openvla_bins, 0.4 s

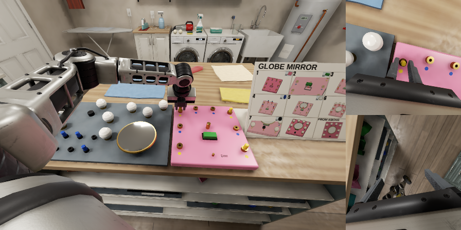R 464 288 178, 15 66 74, 53 58 -62, 110. L 36 -37 612, 2 45 89, 100 3 -3, 25. Base. Head 28 43. Camera 1348, 0 -73 -68

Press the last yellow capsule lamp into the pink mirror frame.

128 128 128 128 128 128 255 126 123 122 128 128 128 57 128 128 128 128 128
